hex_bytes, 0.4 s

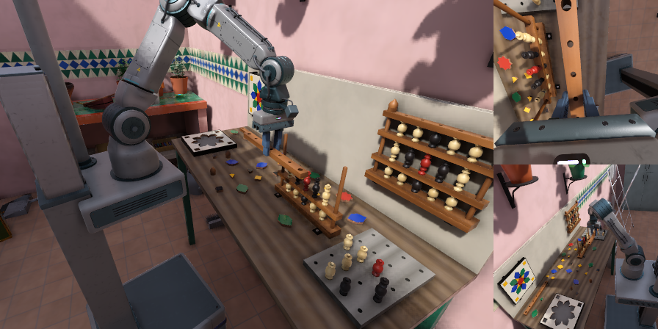R 75 320 679, -1 100 1, -88 0 -48, 25. Base. Camera 564, 0 48 88, 100 -1 0

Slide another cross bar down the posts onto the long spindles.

8515326FB7F8824814FFF800800800
